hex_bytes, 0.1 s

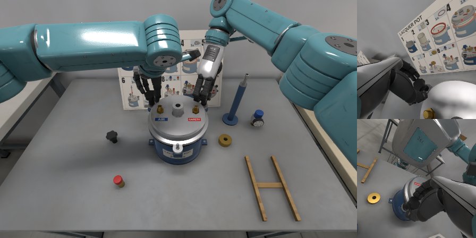R 85 331 379, 0 100 0, -50 1 -86, 43, tips 15 18 125, 22 76 125, 4 76 126. L -85 331 380, 0 100 0, 65 0 -76, 44, tips 15 -17 124, 21 -76 125, 4 -76 125. Base. Head 0 50. Camera 1278, 0 77 64, 100 0 0

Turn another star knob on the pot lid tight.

8008008007FE80082AA937FF8268008007E08008007DA8007FD7FC80180180082AA678007DA80080081F800800820800800800800800800
